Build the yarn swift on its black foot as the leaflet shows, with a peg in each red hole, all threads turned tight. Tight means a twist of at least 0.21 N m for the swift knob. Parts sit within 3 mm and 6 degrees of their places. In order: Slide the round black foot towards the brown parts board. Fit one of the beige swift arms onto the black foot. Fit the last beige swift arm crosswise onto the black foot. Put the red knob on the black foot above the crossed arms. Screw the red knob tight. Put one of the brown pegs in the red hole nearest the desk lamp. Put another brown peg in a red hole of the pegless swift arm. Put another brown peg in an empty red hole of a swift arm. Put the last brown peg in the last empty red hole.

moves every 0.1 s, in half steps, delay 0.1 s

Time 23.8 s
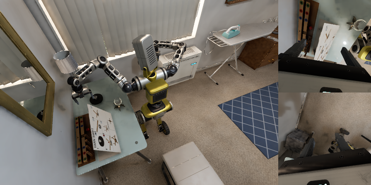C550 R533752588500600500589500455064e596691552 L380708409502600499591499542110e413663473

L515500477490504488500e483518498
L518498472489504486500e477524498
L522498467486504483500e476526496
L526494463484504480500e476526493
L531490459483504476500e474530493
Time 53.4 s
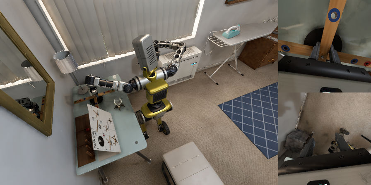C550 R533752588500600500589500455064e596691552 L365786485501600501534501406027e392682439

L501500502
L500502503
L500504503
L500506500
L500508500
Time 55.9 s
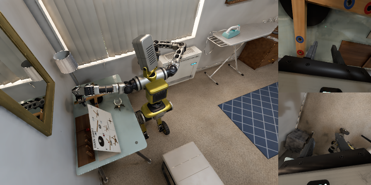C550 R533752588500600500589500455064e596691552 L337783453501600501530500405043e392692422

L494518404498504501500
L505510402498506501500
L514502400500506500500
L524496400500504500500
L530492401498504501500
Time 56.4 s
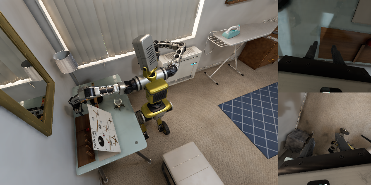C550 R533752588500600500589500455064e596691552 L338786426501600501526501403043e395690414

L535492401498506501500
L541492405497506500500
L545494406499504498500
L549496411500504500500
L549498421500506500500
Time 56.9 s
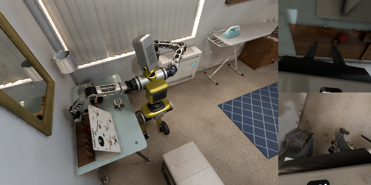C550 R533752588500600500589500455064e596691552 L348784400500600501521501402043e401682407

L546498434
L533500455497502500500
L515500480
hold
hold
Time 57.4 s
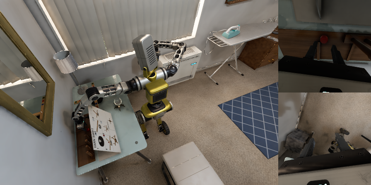C550 R533752588500600500589500455064e596691552 L357784388499600500518500402043e407678401

L500522503
L499544506
L499552506
L498546501
L500538500
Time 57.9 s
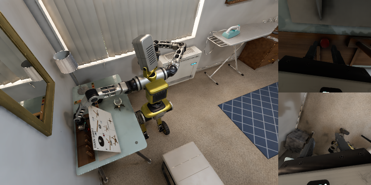C550 R533752588500600500589500455064e596691552 L357793389500600500519500402043e404683402

L500530500
L500516500
hold
hold
hold
L500500500500500500460
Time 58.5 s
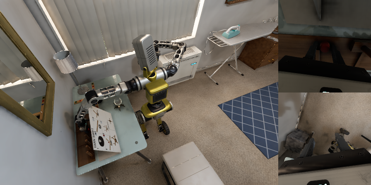C550 R533752588500600500589500455064e596691552 L357798389500600500519500402043e402688402

L500500500500500500460
L500500500500500500470
hold
L500488500
L500468500
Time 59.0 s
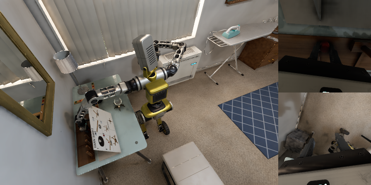C550 R533752588500600500589500455064e596691552 L357798389500600500519500402029e402688402

L486450509500496500500
L463442528502486499500
L450450549502478499500
L450468572500474500500
L457486590500474500500
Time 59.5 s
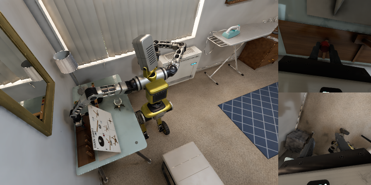C550 R533752588500600500589500455064e596691552 L349785397500600500530500405029e402682405

L465498599500474500500
L470506599501474502500
L474508601501472502500
L478506603501472502500
L483504605500474500500
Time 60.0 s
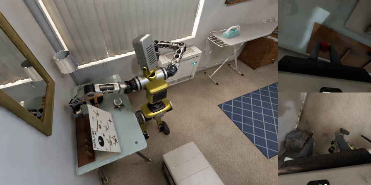C550 R533752588500600500589500455064e596691552 L340785423500600500553500415029e396684415

L487500604500474500500e484516534
L494494603501474502500
L505484604503474500500
L518474601503474500500
L529468595501474502500
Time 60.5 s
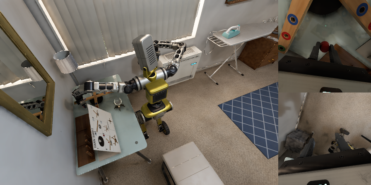C550 R533752588500600500589500455064e596691552 L339784449500600499571500429029e392686426

L539468592500474500500
L548472587502474499500
L556482584502474499500
L557492575500474500500
L552500563500478500500
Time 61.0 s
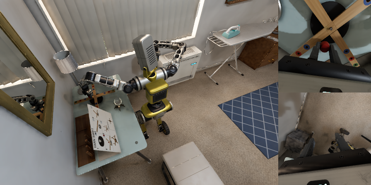C550 R533752588500600500589500455064e596691552 L350777473500600500586500449029e395675441

L537504542502486499500
L517502517
L503500503
hold
hold
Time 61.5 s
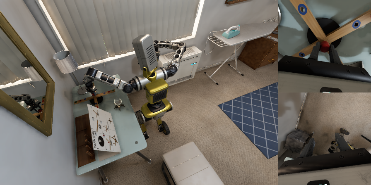C550 R533752588500600500589500455064e596691552 L358777483500600500591500458029e397672449

L500506500
L499512498
L499514498
L500514500
L500514500
L500514500
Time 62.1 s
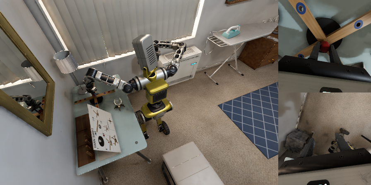C550 R533752588500600500589500455064e596691552 L358780483500600500591500458029e396674449

L500512500
L500508500
hold
L498502501501500502500
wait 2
L500502500500544500500
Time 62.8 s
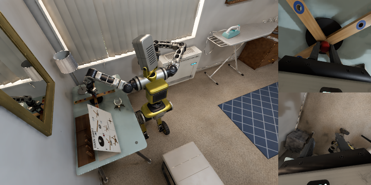C550 R533752588500600500589500455064e596691552 L358782483500600500591500458029e396675450

L500502500500588500500
L501502502500604500500
L501502502500606500500
L501502502500608500500
L500502500500608500500
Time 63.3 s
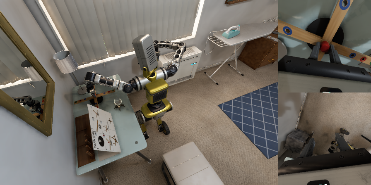C550 R533752588500600500589500455064e596691552 L358782483500600500541500409029e394678443

L500502500500606500500
L500502500500606500500
L500502500499606498500
L500502500499606498500
L500502500500606500500
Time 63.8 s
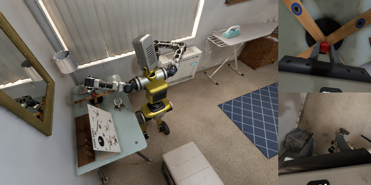C550 R533752588500600500589500455064e596691552 L358782483500600500445500416029e391684435

L500502500500606500500
L500502500500606500500
L500502500500606500500
L500502500500606500500
L500502500500606500500
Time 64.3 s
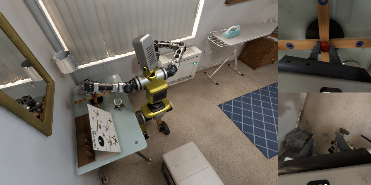C550 R533752588500600500589500455064e596691552 L358782483500600500400500491029e390690430

L500502500498606501500
L500502500498606501500
L500502500500606500500
L500502500500606500500
L500502500500606500500
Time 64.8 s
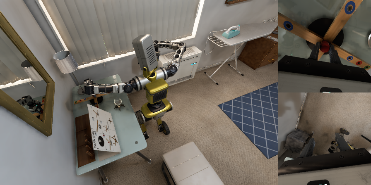C550 R533752588500600500589500455064e596691552 L358782483500600500439500579029e390694427

L500502500499604498500
L500502500498604501500
L500502500500598500500
L500502500499562498500
L500502500498522501500
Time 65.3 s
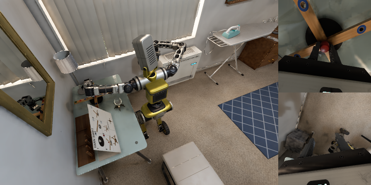C550 R533752588500600500589500455064e596691552 L358782483500600501540500592029e390697425

L500502500500504500500
hold
hold
L500502500500500500511
hold
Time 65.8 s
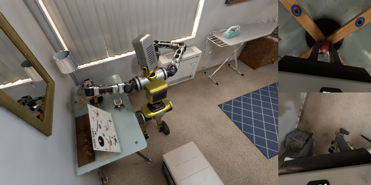C550 R533752588500600500589500455064e596691552 L358782483500600500549500587029e390697425

hold
hold
L500500500500492500500
L500500500500454500500
L498500501500414500500
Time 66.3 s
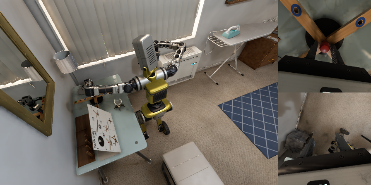C550 R533752588500600500589500455064e596691552 L358782483500600500547500588040e390697425

L500500500500394500500e499494506
L500500500500390500500
L500500500500392500500
L500498500500392500500
L501500502500390500500
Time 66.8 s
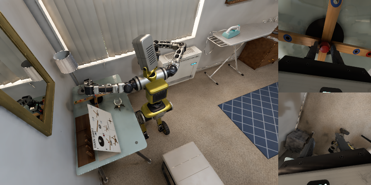C550 R533752588500600500589500455064e596691552 L358782483500600500458500591040e390694427

L500500500501392502500
L500500500501392502500
L500500500500392500500
L500500500500390500500
L500500500500390500500
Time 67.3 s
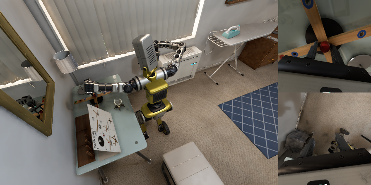C550 R533752588500600500589500455064e596691552 L358782483500600500402500521040e390690430

L500500500501392502500e502488512
L500500500500392500500
L501500502500392500500
L500500500500392500500
L500500500501392502500
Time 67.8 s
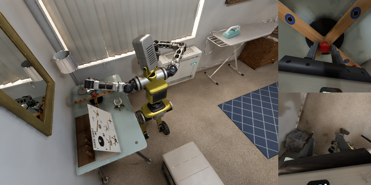C550 R533752588500600500589500455064e596691552 L358782483500600500432500427040e391686434

L500498500501392502500
L500498500500392500500
L500500500500390500500
L500500500500390500500
L500500500500392500500
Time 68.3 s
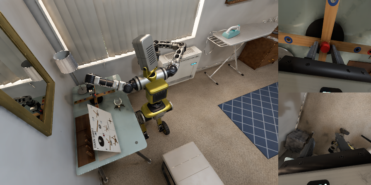C550 R533752588500600500589500455064e596691552 L358782483500600500538500407040e393680441

L498500501500392500500
L500500500500392500500
L500500500501392502500
L500500500501392502500
L500500500500392500500
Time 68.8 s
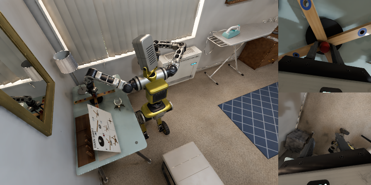C550 R533752588500600500589500455064e596691552 L358782483499600500599500485040e396675451

L500498500502400499500
L500500500502438499500
L500500500500478500500
hold
hold
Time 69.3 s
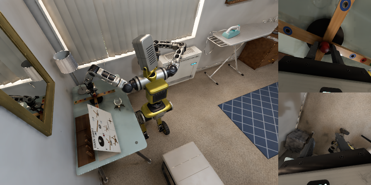C550 R533752588500600500589500455064e596691552 L358782483500600500586500552040e399673459

L502500499500502500460
hold
hold
hold
L500500500500508500500
L500500500500544500500
